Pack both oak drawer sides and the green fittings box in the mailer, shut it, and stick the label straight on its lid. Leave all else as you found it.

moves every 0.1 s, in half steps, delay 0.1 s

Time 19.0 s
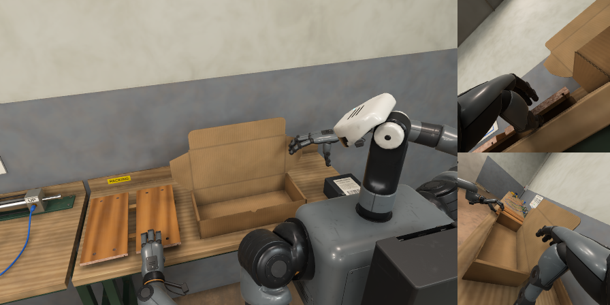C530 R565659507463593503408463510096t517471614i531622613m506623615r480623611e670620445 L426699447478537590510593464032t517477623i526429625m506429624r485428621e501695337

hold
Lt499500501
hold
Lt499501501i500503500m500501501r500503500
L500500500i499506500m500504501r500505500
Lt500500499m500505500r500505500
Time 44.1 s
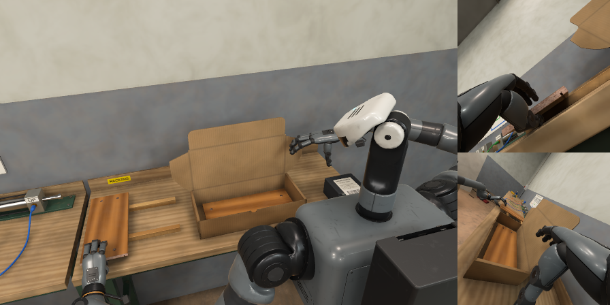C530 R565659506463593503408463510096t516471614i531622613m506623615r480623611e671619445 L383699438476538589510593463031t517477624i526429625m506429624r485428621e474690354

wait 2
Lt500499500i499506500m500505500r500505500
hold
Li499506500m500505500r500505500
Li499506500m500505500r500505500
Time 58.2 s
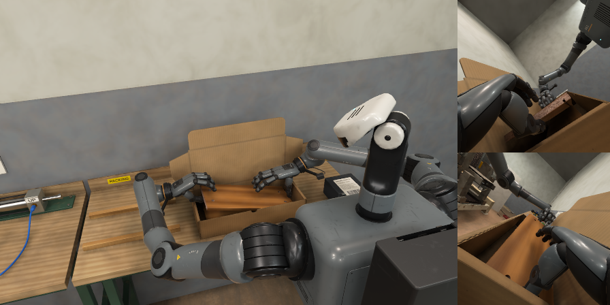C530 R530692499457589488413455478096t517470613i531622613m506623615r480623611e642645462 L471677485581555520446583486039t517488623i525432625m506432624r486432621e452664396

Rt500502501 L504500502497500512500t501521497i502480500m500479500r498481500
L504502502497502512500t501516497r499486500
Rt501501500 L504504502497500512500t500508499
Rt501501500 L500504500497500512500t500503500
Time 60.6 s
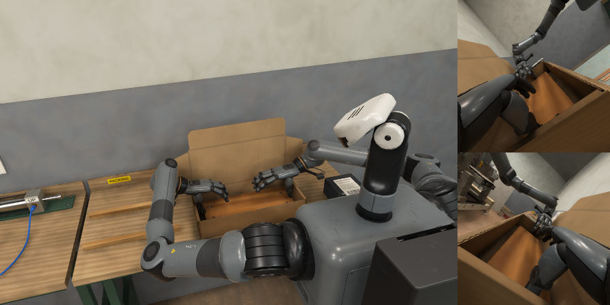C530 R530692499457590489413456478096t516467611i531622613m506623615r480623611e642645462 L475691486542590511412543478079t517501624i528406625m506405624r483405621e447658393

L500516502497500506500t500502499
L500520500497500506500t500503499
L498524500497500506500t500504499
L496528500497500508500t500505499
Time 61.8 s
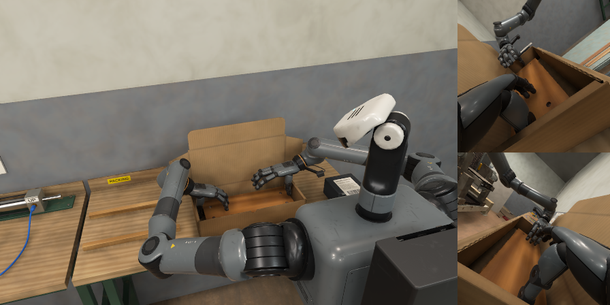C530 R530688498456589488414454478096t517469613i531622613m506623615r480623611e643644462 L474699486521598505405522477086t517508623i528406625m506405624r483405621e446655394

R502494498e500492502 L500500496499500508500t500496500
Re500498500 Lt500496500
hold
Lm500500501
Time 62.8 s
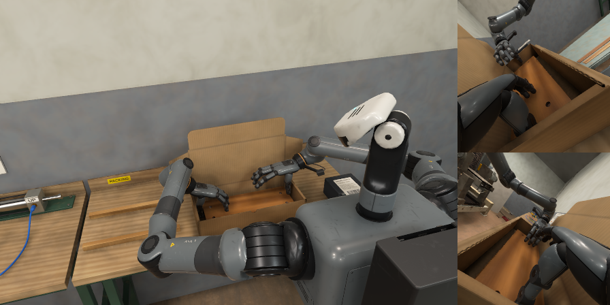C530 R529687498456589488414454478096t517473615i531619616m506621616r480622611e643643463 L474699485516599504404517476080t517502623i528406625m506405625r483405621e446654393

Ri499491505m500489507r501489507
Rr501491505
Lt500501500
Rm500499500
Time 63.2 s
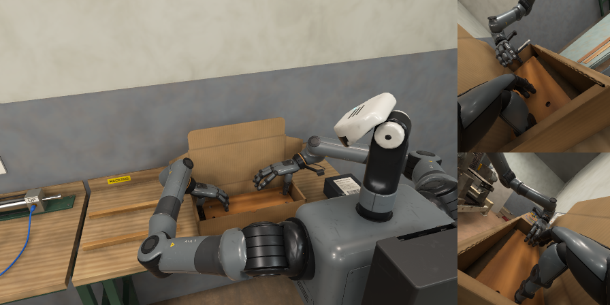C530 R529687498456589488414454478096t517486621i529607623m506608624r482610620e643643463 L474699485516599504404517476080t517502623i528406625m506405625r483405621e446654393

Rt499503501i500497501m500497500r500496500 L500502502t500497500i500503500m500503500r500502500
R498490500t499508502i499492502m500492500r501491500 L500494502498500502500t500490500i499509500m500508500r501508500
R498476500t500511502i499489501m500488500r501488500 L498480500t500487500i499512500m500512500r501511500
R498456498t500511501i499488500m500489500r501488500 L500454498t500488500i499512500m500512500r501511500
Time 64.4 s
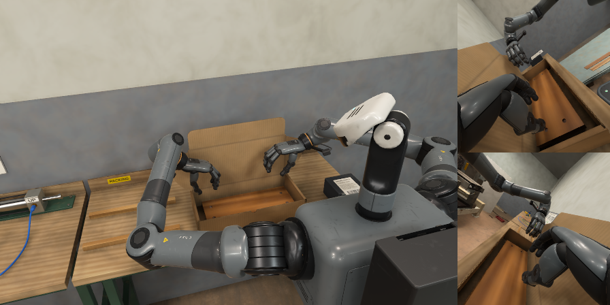C530 R534664498456589489412454490041t517517624i526573625m506573625r485573621e651630461 L469669483520598503408520466041t517486624i526429625m506427625r485429621e441643390

R568490505484532496500t501513497i499491498m500495498 L448480479494468483500t500495500i500501500
R568490507484532496500t500503500i500499500m500499500 L446482479494466483500t500495500
R568488507484532496500t500508499i500496499m500498500 L448482479494466483500t501487498i499507499m500503499
R568488507484532496500t499497501i500504501m500502501 L450480479494468483500t500498500i500500499m500501500
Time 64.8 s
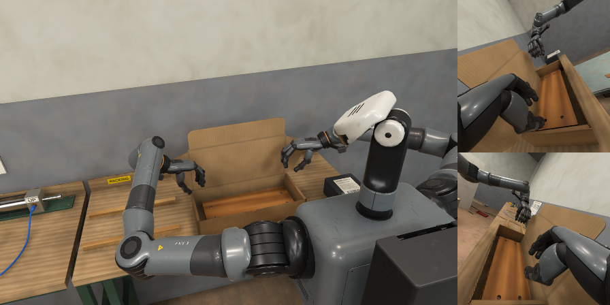C530 R549661499455588489411457517024t518527622i525566624m506568624r485571621e665622451 L459665478530595505422528444033t517479624i526430625m506430625r485429621e439641380

R568490507484532498500 L448480479494468483500t500501500i500498500m500499500
R568490507484532498500 L448482479494466483500e492476455
R562490508484532498500e527462450 L450482481493466485500m500499500
R551488513482530500500e518464462 L453482485491468485500
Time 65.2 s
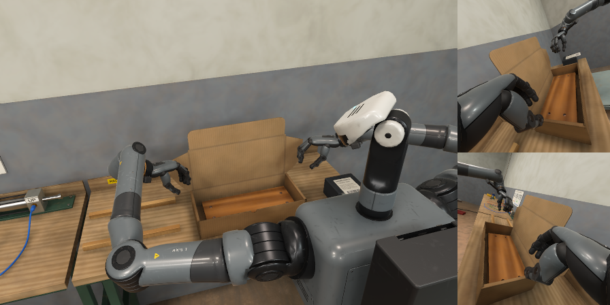C530 R564659501454588490418462543029t517524623i526570625m506570625r485571621e674615440 L447661474540591510443533425030t517476623i526430624m506430624r485430621e437637370

R538488518480528502500 L459484492490470483500
R526496523478528504500 L465492505488470483500
R515496528477528506500 L470494515483470484500
R511494527477526506500 L476494520481472484500
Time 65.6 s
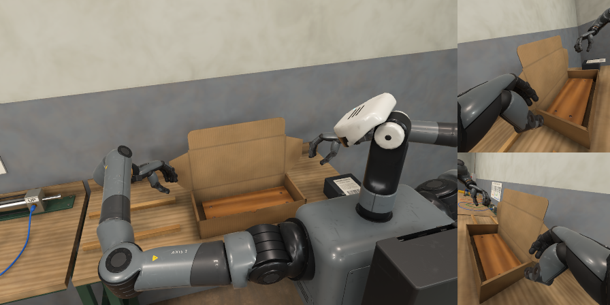C530 R572657504450586487431470566030t517524623i526570625m506570625r485571621e677609434 L438657472548586514467532411031t517477623i526430625m506430624r485430621e437633364

R511494527477526506500 L478494520484472482500
R511494527477528506500 L478494518484472482500
R512494525477528508500 L476492518482472482500
R512494525477526508500 L476492518483472484500
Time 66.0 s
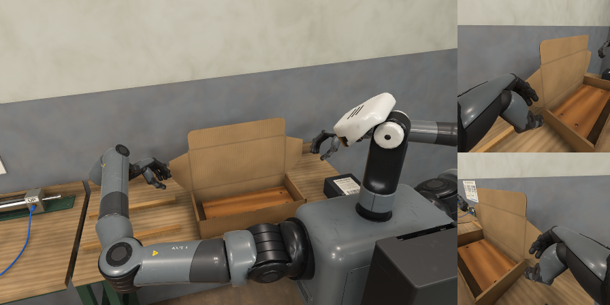C530 R575655511444581484447480583030t517524623i526570625m506570625r485571621e676609434 L433656476557581513490523403031t517477623i526430625m506430624r485430621e437631366

R511494527477526508500 L478494520483472484500
R507494529479526506500 L480494522484472482500
R501496532479524506500 L481494526483474484500
R484494543485518505500 L490494541487480489500
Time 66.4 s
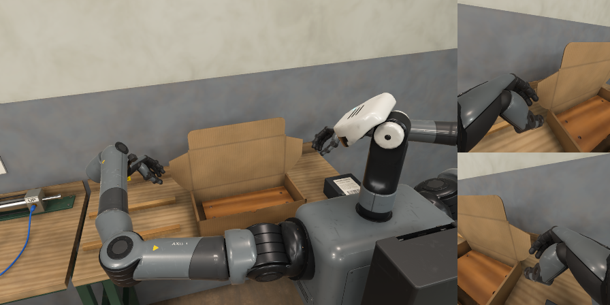C530 R577654517436575482466493594030t517524623i526570625m506570625r485571621e676608435 L429654481564575515513509401031t517477623i526430625m506430624r485430621e437629369

R469494553489512505500 L502494560493486491500
R453502548493506505500e465510549 L518502566497492492500
R444508537497502508500 L532508561501496492500
R447512513499502510500 L542512540503500490500
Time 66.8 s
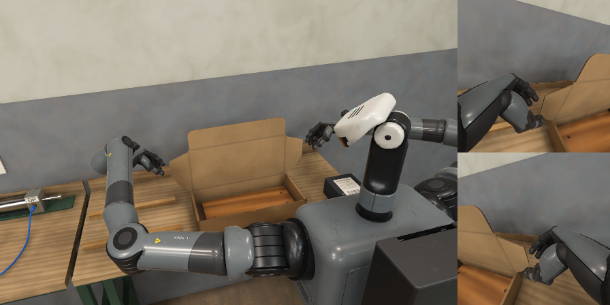C530 R570653526432571482475501597030t517524623i526570625m506570625r485571621e670611444 L429653492568571517524501403031t517477623i526430625m506430624r485430621e437632379

R454516496499500512500 L546516521503500490500
R465514489499500510500 L537514508503500490500
R478508494499500506500 L524510504503500494500
R488504497500500504500 L512506503502500496500
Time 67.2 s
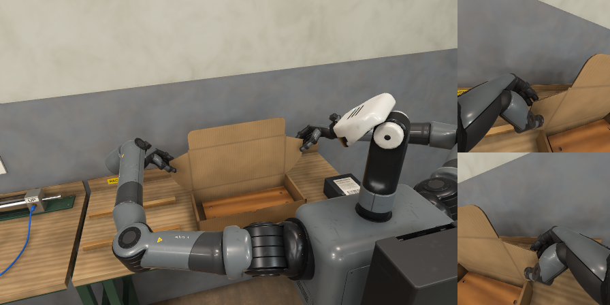C530 R560656528427566481475501597030t517524623i526570625m506570625r485571621e665614449 L438656499573566518524500403031t517477623i526430625m506430624r485430621e438636382

hold
hold
hold
hold
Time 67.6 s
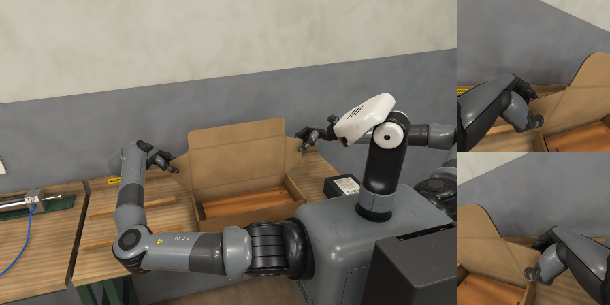C530 R558657527426564481475500597030t517524623i526570625m506570625r485571621e665614450 L440657499574564519524501403031t517477623i526430625m506430624r485430621e438637382

hold
hold
R500500500e506528499
Re508550501 Le498492500
Re504554502 L502498500
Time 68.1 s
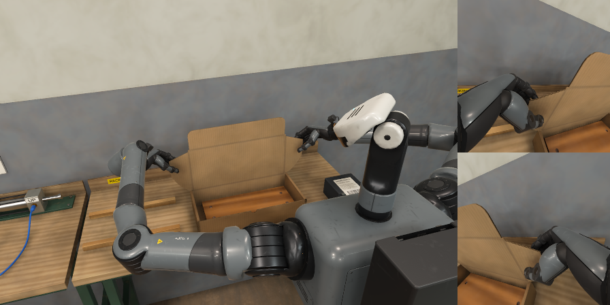C530 R558656527426564481475500597030t517524623i526570625m506570625r485571621e666616450 L440657499574564519524501403031t517477623i526430625m506430624r485430621e438637382

R500500500e502554500 Le500496500
Re500556500
Re496562500 Le500502500
R498500500500500498500e492568499
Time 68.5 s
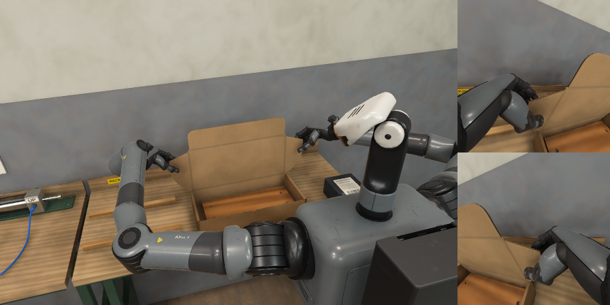C530 R558657527425564481476501597030t517524623i526570625m506570625r485571621e666628450 L440656499574564519524501403031t517477623i526430625m506430624r485430621e438636382

Re486570499
Re482574498
Re476576496
Re468576497
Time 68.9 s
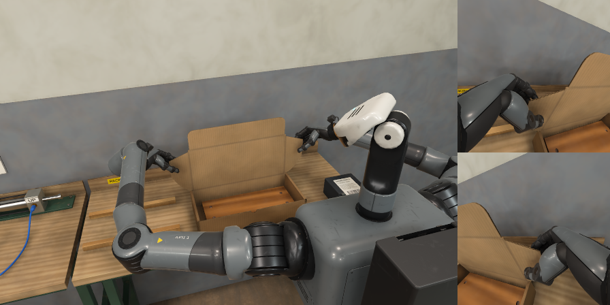C530 R558657527426564481476500597030t517524623i526570625m506570625r485571621e664643449 L440657499574564519524501403031t517477623i526430625m506430624r485430621e438636382

Re462576494
Re460566494
hold
R500500500
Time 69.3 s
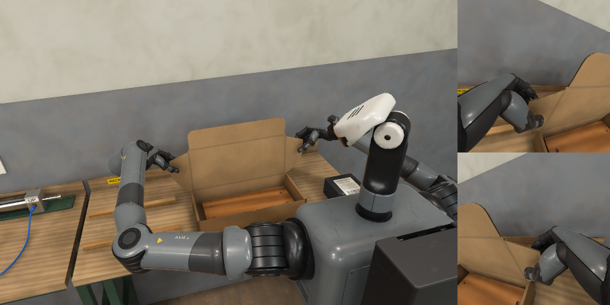C530 R558657527426564481476500597030t517524623i526570625m506570625r485571621e656659448 L440657499574564519524501403031t517477623i526430625m506430624r485430621e438636382

hold
hold
hold
Le504520502
Le507538509
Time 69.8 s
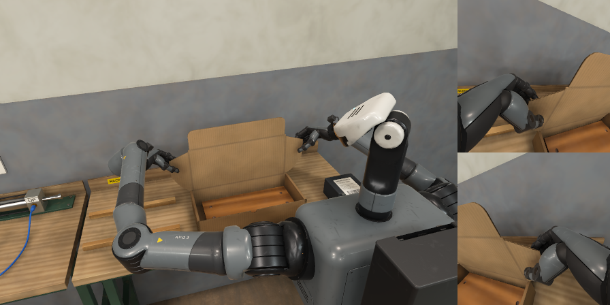C530 R558657527426564481476500597030t517524623i526570625m506570625r485571621e655660448 L440657499574564519524501403031t517477623i526430625m506430624r485430621e438636382

Le511548513
Le515552515
Le518552520
Le520548522
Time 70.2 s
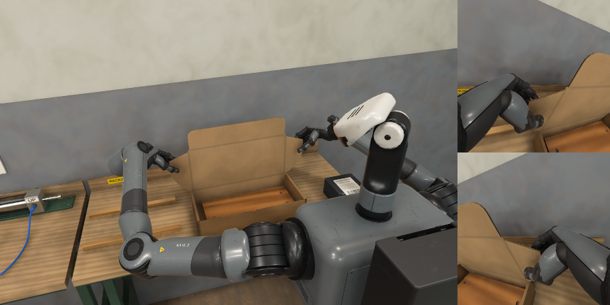C530 R558657527426564481476500597030t517524623i526570625m506570625r485571621e655660448 L440657499574564519524501403031t517477623i526430625m506430624r485430621e440645384

L500500500
hold
hold
Rt500501500i500498500m500499500r500499500 Li500501500m500501500r500502500
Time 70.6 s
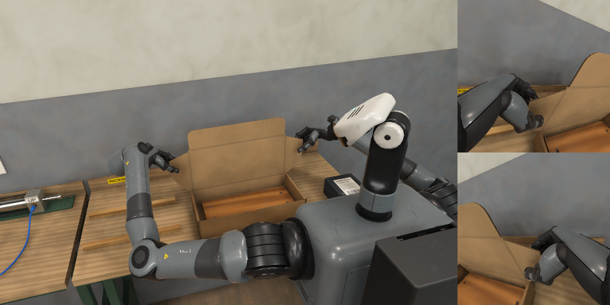C530 R558657527426564481476500597030t517524623i526570625m506570625r485571621e655660448 L440657499574564520524501403031t517477623i526430625m506430624r485430621e443652387

Rt500505500i499494500m500495500r500495500 Lt500496500i500504500m500505500r501506500
L502500500i500505500
Rt500504500i499494500m500495500r500495500 Lt500496500i500505500m500505500r501506500
Rt500503500i499494500m500495500r500495500 Lt500496500i500505500m500505500r501506500
Rt500503500i499494500m500495500r500495500 Li500505500m500505500r501506500
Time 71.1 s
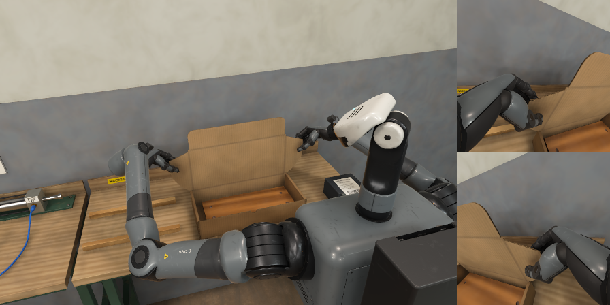C530 R558657527426564481476500597020t517529623i525564625m506565625r486566621e655660448 L440657499574564519524501403022t517473623i525434625m506435624r486436621e443652387

Rt500503500i499494500m500495500r500495500 Lt500497500i500505500m500505500r501506500
Rt500504500i499493500m500495500r500495500 Lt500496500i500505500m500505500r501506500
Rt500504500i500498499m500495500r500495500 Li500505500m500505500r501506499
Rt500504500m500495500r500495500 Lt500496500i500505500m500505500r500505499
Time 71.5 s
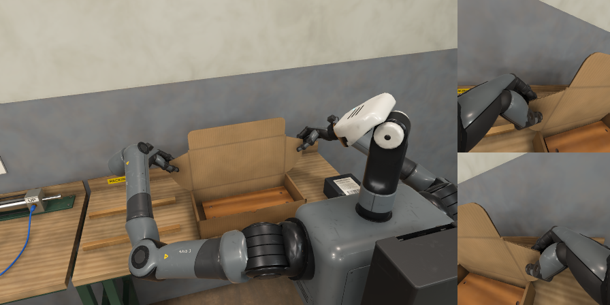C530 R558657527426564481476500597010t517532623i524557626m506559625r486559621e655660448 L440657499574564519524501403012t517469623i525440625m506441625r487443622e443652387

Rt500504500m500495500r500495500 Lt500496500i500505500m500505500
Rt500504500m500495500r500495500 Lt500496500i499505500m500505500
Rt500504500i500501500m500500499 Lt500498500i500502500m500501500r500503500
Rt500502499m500498499r500496500 Lt501486495i499507496m500503498
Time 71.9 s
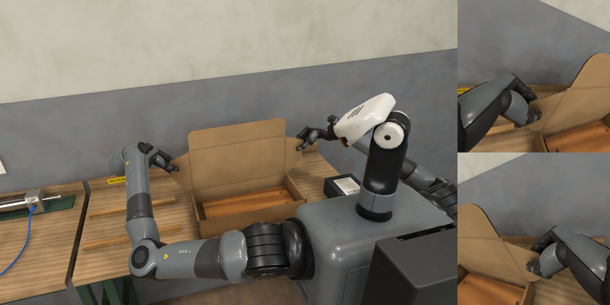C530 R558657527426564481476500597002t517536624i524556624m506554625r487553621e655660448 L440657499574564519524501403002t517466624i524446625m506447625r487448621e443652387

Rt502515494i499493497m500495497r500497499 Lt503474489i499513493m500506496r500503499
Rt503526488i499486494m500490496r500495498 Lt504468484i499516491m500508495r500505497
Rt504531484i499483492m500489494r501493497 Lt504471486r500506497
Lt504470486i499517492m500509496r500505498
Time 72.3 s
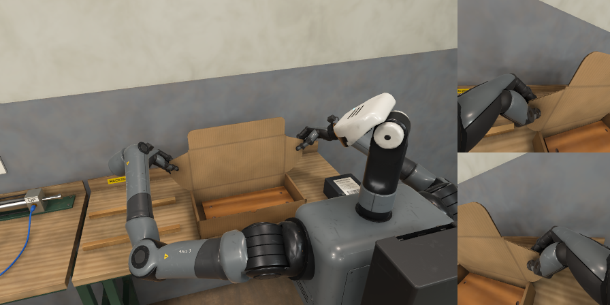C530 R558657527426564481475500597000t517539623i524555623m506553625r487552622e655660448 L440657499574564519524501403000t517462623i524448624m506448624r487449621e443652387

R502498498i499485493
hold
R502496500
L502498500
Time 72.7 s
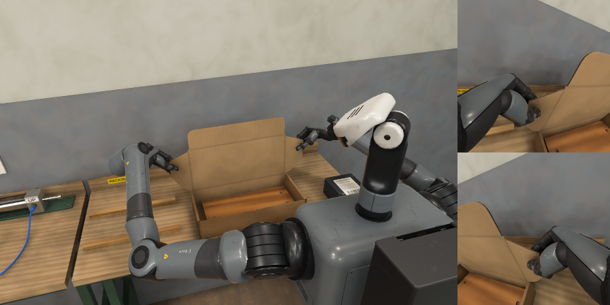C530 R558657527426564481475500597000t517540622i524554623m506553624r487551621e655660448 L440657499574564519524501403000t517462623i524448624m506448624r487449621e443652387

hold
R502494498500502502500 L502498498
L502498496500498500500
R503494494500510500500 L505498492500490500500
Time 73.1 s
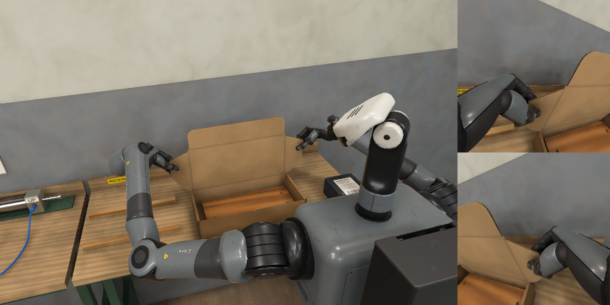C530 R558657527425564482476500597000t516540622i524554623m506553624r487551621e655660448 L440657500574564520524501403000t517462623i524448624m506448624r487449621e443652387

R501494488500518500500 L505498488500482500500
R502496480500528500500 L508498483500474500500
R500496476500534500500 L510498479500466500500
R498496476500536502500 L510500477500462500500
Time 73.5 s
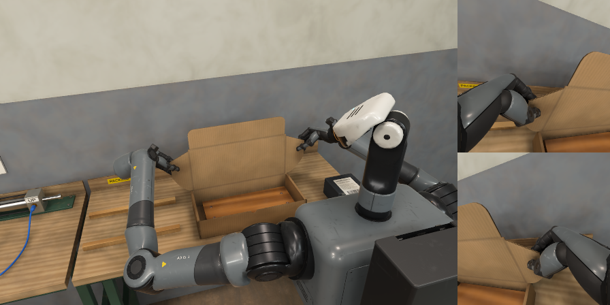C530 R558656526424565491489500599000t516540622i524554623m506553624r487551622e657662446 L441657498571564529536501407000t517462623i524448624m506448624r487449621e442653379

R498496476500538502500 L512500479500462498500e500506442
R494498475500540502500t505529485i499486494m500490495r501492496 L514500481500462498500m500509495r500506497
R492498477500540502500 L516500481500462498500
R492496477500538502500 L518502482500462498500
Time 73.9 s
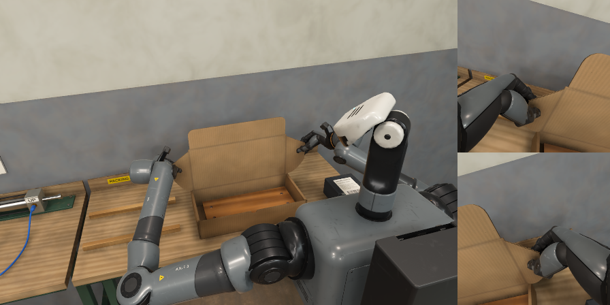C530 R559656522425564513517500599000t516540622i524553623m506553624r487552622e656668442 L443656494561564547561501421000t517462623i524448624m506448624r487449621e441654366

R490496477498538502500 L518502484500462500500
R488496477498540502500 L519502486500462500500
R488496479500540502500 L519502488500462498500
R488496481500540500500 L519502490500460498500
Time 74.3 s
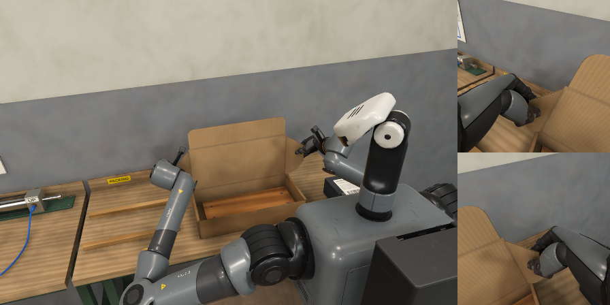C530 R557656518432564537548500588000t516540622i524553623m506553624r487551621e648673443 L446656491543564564583501444000t517462623i524448624m506449624r487450620e443658361

R486496481500538500500 L519502490500460498500
R484498482500538502500 L521502492498462498500
R485496485500536502500 L519502494498464498500
R487496487498528502500 L515502495500472500500
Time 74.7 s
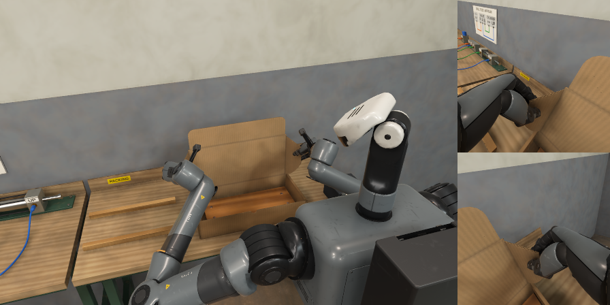C530 R555656515445564554570500571000t516539622i524553623m506553624r487551621e637675447 L450656489524564573595500469000t517462623i524448624m506449624r487449620e446664365

R491496491498520502500e466496515 L510502497500480500500
R495496493500512500500 L506502497
L502502498500496498500
R500496498500502502500 Lt505471485r500505498
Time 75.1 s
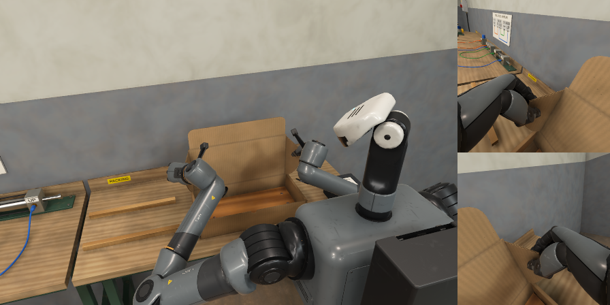C530 R553656513453564560579499562000t516539622i524553623m506553624r487551621e629675450 L451656489514564576598500481000t517462623i524449624m506449624r487449620e447666369

hold
Rt506530485
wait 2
R500496496
hold
R500496498
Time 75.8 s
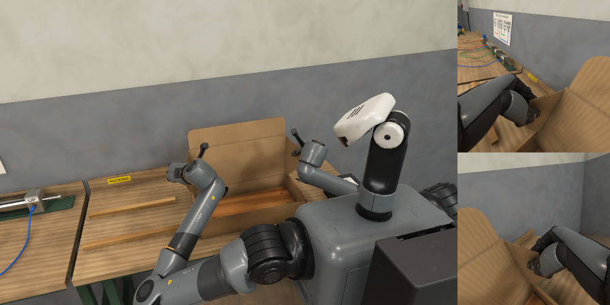C530 R553656513453564560579500562000t516539623i524553623m506553624r487551621e629675450 L451656489514564576598500481000t517462622i524449624m506449624r487449620e447666370

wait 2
R502498496t504520492i499491496m500494497r500495498 L500500498498500500500t503480492i499511495m500506497r500503498
R505498492498500498500t501505498i500498499m500498499r500499499 L498500496496500500500t501495498i500503499m500501499r500501500
R511494489494498495500t500499500i500501500m500501500r500501500 L495498491494504501500t500501500i500499500m500499500r500499500
R515492485492496495500t500499500i500501500m500501500r500501500 L493494487492508503500t500501500i500498500m500499500r500499500
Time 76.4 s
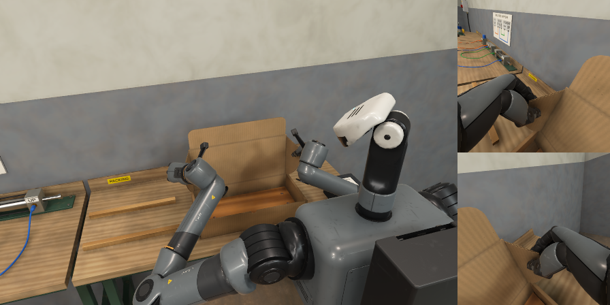C530 R554656513453565560579499562000t516538623i524553623m506553625r487552621e629675450 L451656489514565575598500481000t517463623i524448624m506448624r487448621e447666370

R522490482493488491500t500499500i500502500m500502500r500501500 L490492481489514505500t500501500i500498500m500498500r500499499
R524490482491480489500t500499500i500503500m500502500r500501499 L486488477487522505500t500501500i500497500m500498500r500499499
R527490487489474489500t500494500i501508501m500509500r499508500 L482488476485528505500t500506500i501492500m500491500r499492500e485468464
R529490491489470489500t501488500i501513501m500517500r499511499 L480488480487530505500t500512500i501486500m500486499r499488500e485466464
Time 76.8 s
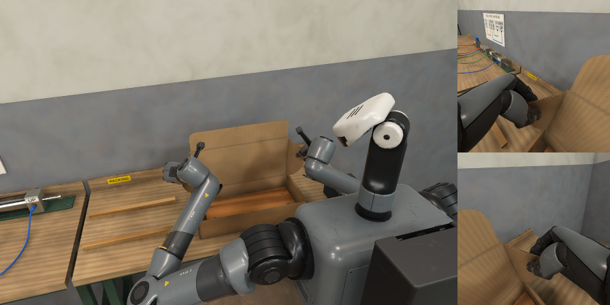C530 R558654510452571552573498569004t516536623i524556623m506556625r487554622e633674449 L449656485520571568596501470003t517465623i524446624m506445625r487447620e445662366

R530494501493468491500t501484500i502517501m500521498r499514500 L473490489489532505500t500516500i502482500m500480499r499485500e490476477
R531496513495466491500t500482500i502519500m500518498r499515500 L466492499491534505500t500518500i502481500m500479499r499484500e491478485
R532496523495464491500t500485500i502516500m500512499r498517500 L461496508493536505500t500515501i501484501m500485501r498482501
R531498531497464494500i501509500m500506501r499513500 L456498514493536505500t500508501m500493501
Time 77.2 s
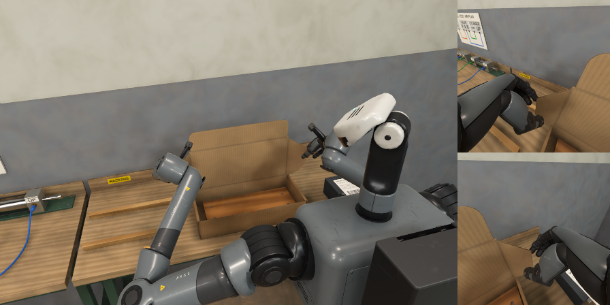C530 R563653509448577537557499582034t517523623i526571625m506575624r486567621e643673446 L445654482531576557587501451033t517478623i526430624m506427624r486433621e443656360

R528500539498464496500i500503500m500502501 L458498522498536504500t500503500r499493500
R522500542500464500500r500503500e535488487 L463500529500536500500i500499500
R514502546502466504500 L468502535502536496500
R507504549503466508500 L474504540505534494500
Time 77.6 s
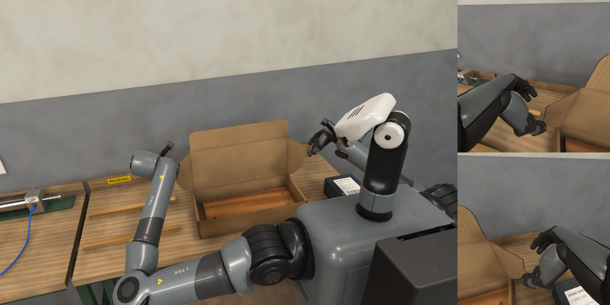C530 R570653516442579518528499596056t517511623i527583625m506583625r484582621e651671443 L435654486544579543568502427056t517489624i527417625m506417625r484417621e441651364

R499504548503464510500 L480504544507534493500
R492506545501466512500 L490506543507534491500
R480506536501468514500 L502506538507534489500
R473506526500468518500 L515506534507532487500
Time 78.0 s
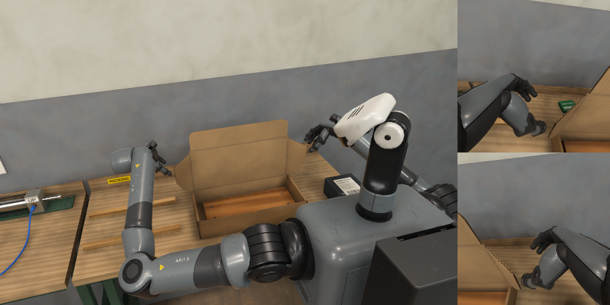C530 R569654526433574502502499600056t517511623i527583625m506583625r484583621e652669444 L431654495559574533547502412056t517489623i527417625m506417625r484417621e441651377

R471504513500472520500 L522504526508528485500
R472502503498478518500 L525504516506522482500
R476502494498486516500 L524502504506516484500
R479502484496492516500 L525500494505510486500
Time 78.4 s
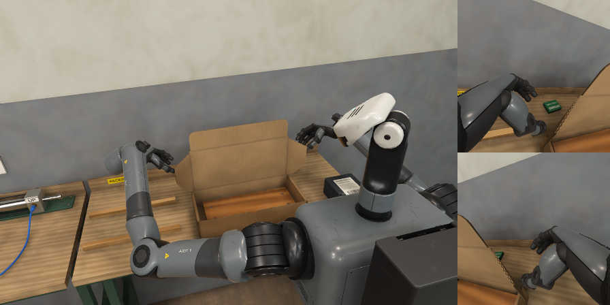C530 R563654529425565487481498598056t517511623i527583625m506583625r484583621e648670446 L436656501573564522527502404056t517489623i527417625m506417625r484417621e444652389

R482502478497496514500 L525500486503504486500
R482500476499498512500 L528500485503502488500
R480498476499498510500 L529500489501500490500t500501500
R478498478497500510500 L529498491501500490500
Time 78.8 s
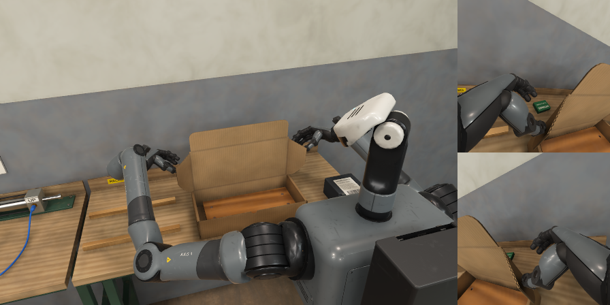C530 R559655526420557482477498597056t517511623i527583625m506583625r484583621e646674444 L441655499580557521523503403055t517489623i527417625m506417625r484417621e445656387

R476498480497500510500t501499501 L529498493503500488500
R476498482497500510500 L529498493503500490500
R473498483497500510500 L531496495503500490500t502501501
R473498483497500510500t503498500 L532496499501500490500
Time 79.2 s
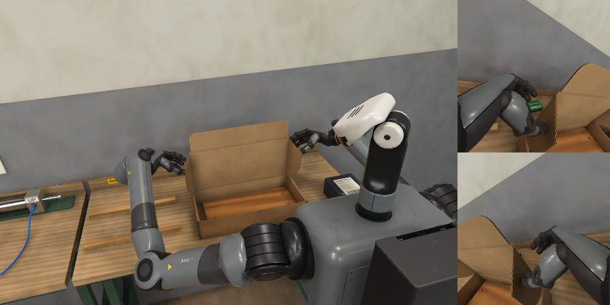C530 R554654521416551481477498597056t515511623i527583625m506583625r484583621e645677441 L447655497584550521523503403056t515489623i527417625m506417625r484417621e446659384

R471498485499500508500 L532498501501500492500t503502501
R471498489499500508500 L530500503501500494500
R473498493497500506500 L527500507501500494500t503501500
R474500496498500504500t502500500 L525500508503500494500
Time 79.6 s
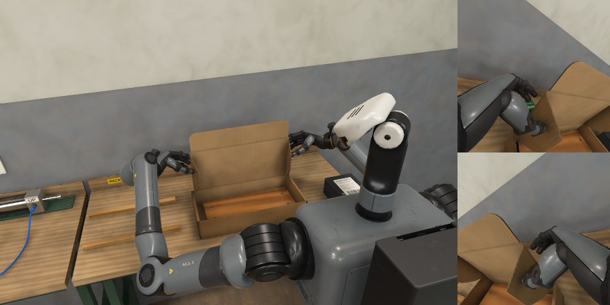C530 R548653518413545480477498597057t516510624i527583625m506583625r484583621e642680440 L454654497587545522523503403057t516490624i527417625m506417625r484417621e447662383

R480502498 L519500508
R488502501500500502500 L512500505
R494500499
L502500500
